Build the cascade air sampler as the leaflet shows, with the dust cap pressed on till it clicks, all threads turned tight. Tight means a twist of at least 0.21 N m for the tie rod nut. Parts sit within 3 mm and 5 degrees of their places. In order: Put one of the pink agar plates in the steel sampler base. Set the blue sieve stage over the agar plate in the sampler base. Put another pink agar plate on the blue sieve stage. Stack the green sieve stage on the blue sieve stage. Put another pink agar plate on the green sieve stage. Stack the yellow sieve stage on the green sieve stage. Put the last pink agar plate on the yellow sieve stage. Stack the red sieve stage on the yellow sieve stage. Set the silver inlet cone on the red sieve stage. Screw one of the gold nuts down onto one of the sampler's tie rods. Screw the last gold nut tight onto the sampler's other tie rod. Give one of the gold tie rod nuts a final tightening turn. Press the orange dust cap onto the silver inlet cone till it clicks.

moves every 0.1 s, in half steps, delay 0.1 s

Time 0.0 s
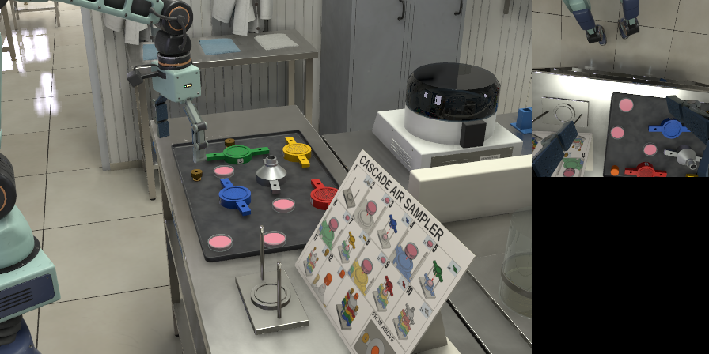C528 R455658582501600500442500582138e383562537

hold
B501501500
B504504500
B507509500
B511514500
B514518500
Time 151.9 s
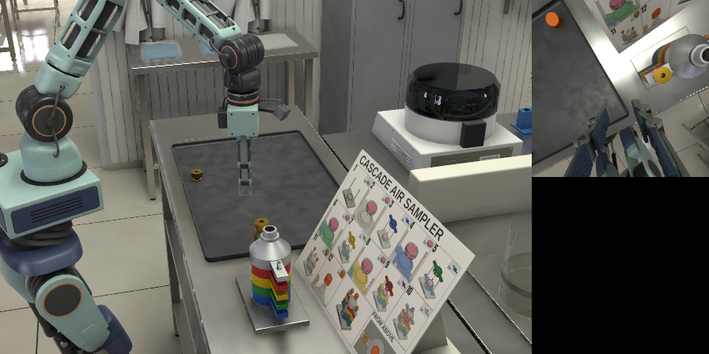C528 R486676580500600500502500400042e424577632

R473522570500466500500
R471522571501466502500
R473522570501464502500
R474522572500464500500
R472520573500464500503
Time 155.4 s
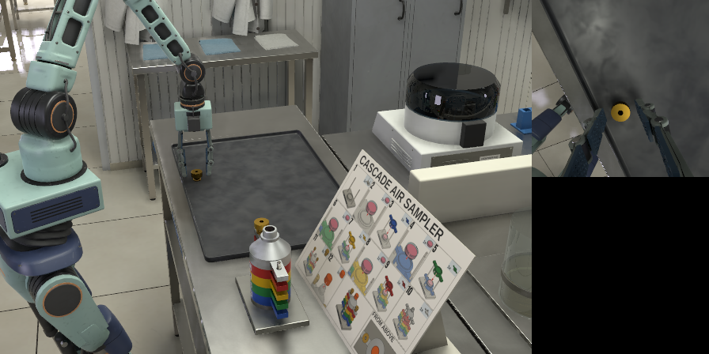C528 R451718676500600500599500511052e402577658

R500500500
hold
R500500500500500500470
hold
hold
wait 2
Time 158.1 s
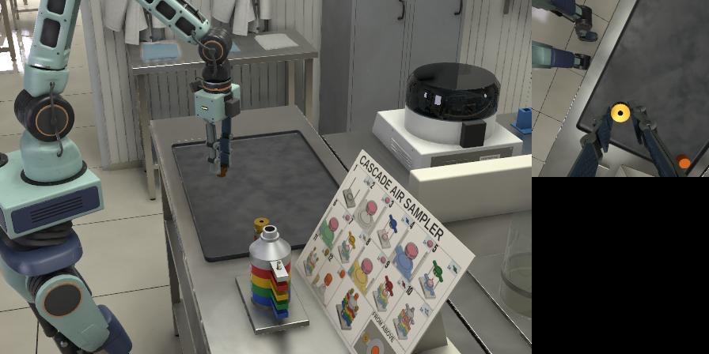C528 R473684617500600501553499585029e400565625

R531476416499464498500
R531476416499464498500
R531474416497464499500
R533474416498464501500
R532476418500464500500
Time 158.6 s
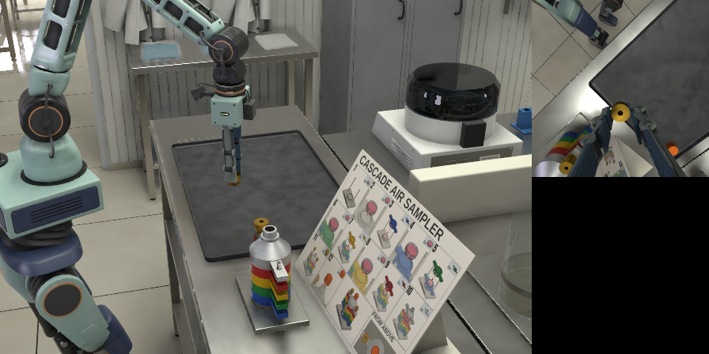C528 R481677593500600500521500598029e407566620

R531476416499464498500
R531476416499464498500
R533478416499462498500
R532482414500462500500e544524473
R532484414500464500500
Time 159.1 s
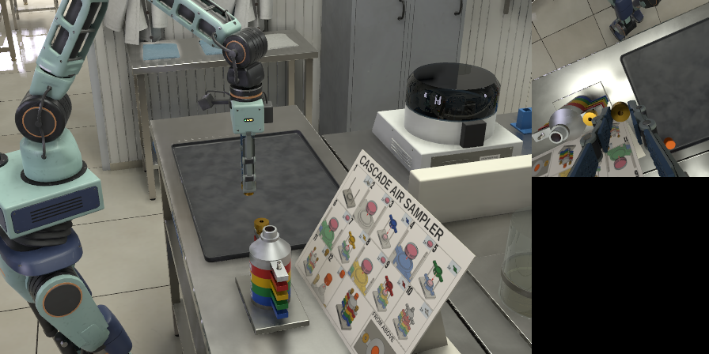C528 R490671570500600500486500599029e417571613

R533488416499464498500
R531490412499464498500
R532494414499464498500
R534498413499466498500
R534502408499474498500
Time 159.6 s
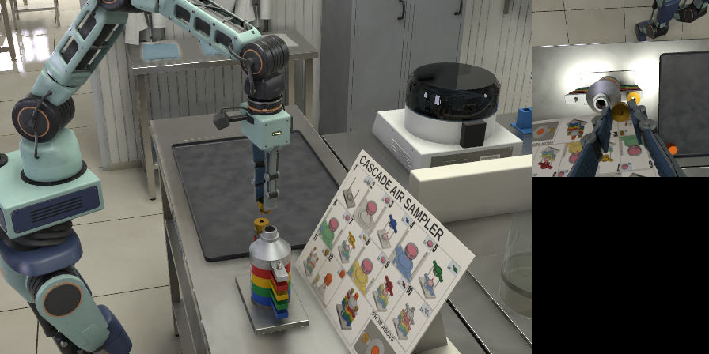C528 R498668546499600500453499588029e430580601

R534506408499482498500
R529520420499490498500
R522534442
R513536469
R505528488
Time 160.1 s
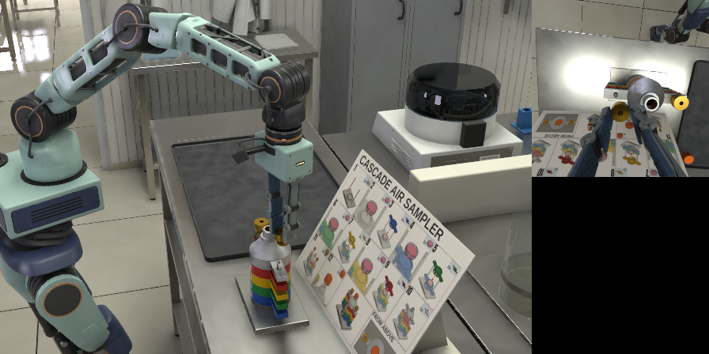C528 R505674525499600501443499582029e440596584

R502514499
hold
R500500500
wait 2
R494506496
R486512494
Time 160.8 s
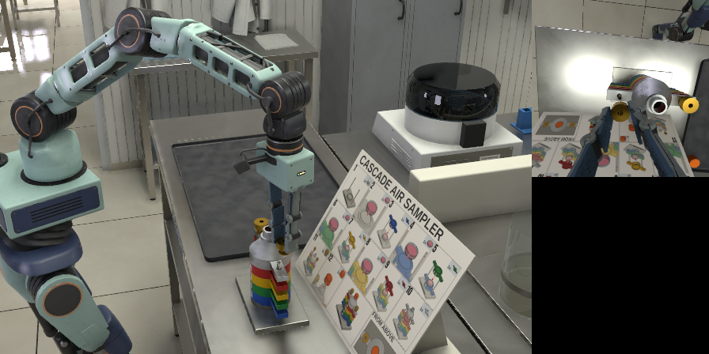C528 R506677525500600500443500582029e441597583

R487516493
R491516496
R496510497
hold
hold
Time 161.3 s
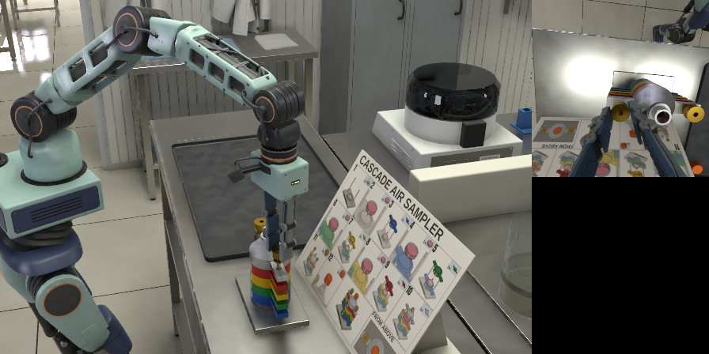C528 R503681523500600500443500582029e440597583

R500500500
R500504500
R500510500
R500512500
R500510500
R500510500
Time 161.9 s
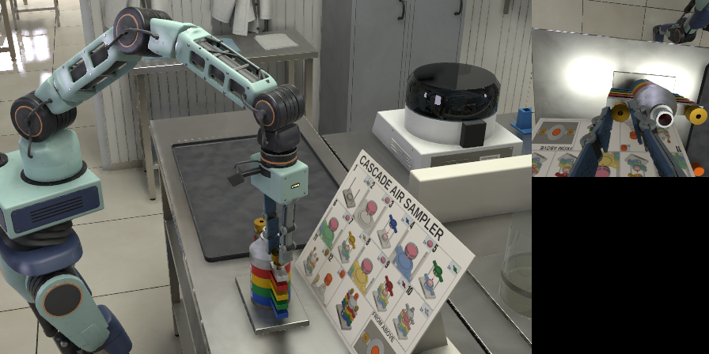C528 R503683523500600500443500582029e440597583

R500510500
R500506500
R500500500
hold
hold
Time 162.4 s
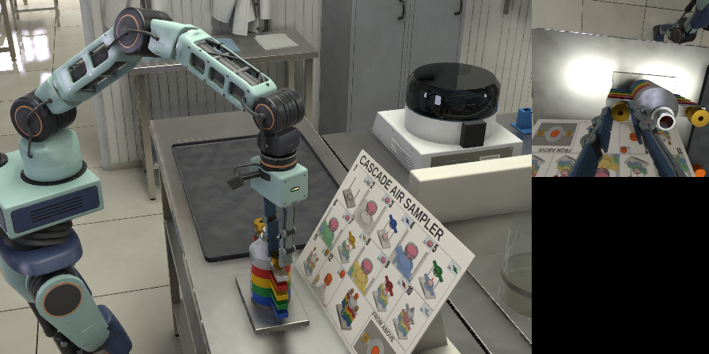C528 R503684523500600500443500582029e440597583

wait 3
R500500500500544500500
R500500500500588500500
R500500500500604500500
R502500499500604500500
R502500499501602502500
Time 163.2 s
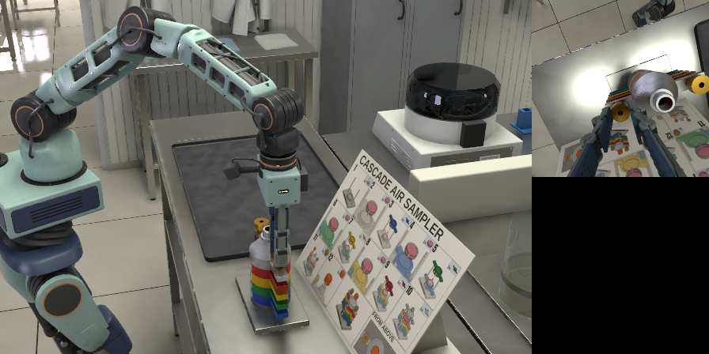C528 R503684523500600500493500600029e442598585

R502500499501604502500
R502500499500606500500
R501500497498602501500
R501500497498602501500e517514516
R501500497500606500500
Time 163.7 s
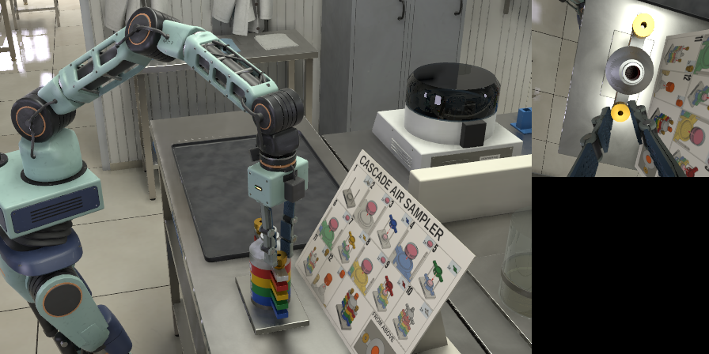C528 R503684524500600500579500562029e445600588

R501500497498604501500
R501500497499604503500
R501500497499604503500
R501500497498606501500
R499500498498604501500e514516515
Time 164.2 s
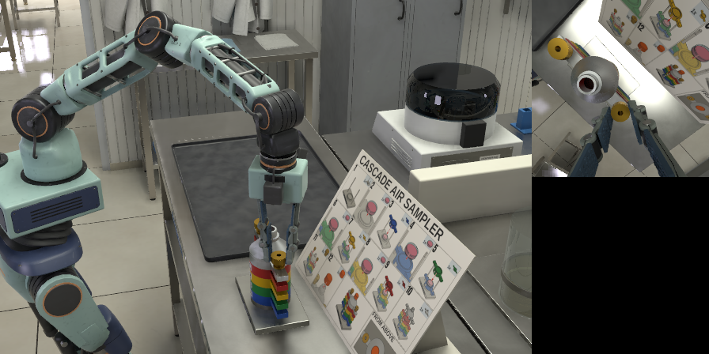C528 R503684524500600500594500467029e449604592

R501500497499604503500
R499500498499604503500
R499500498500606500500
R499500498500606500500
R499500498501606502500e514520509
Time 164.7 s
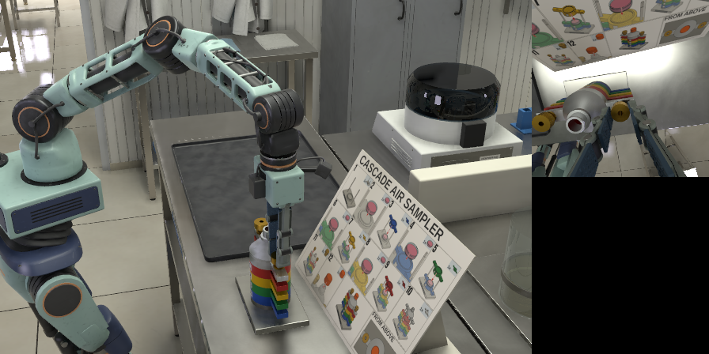C528 R503684524500600500525500403029e452607595

R501500497501604502500
R499500498501598502510
R499500498500560500500
hold
hold
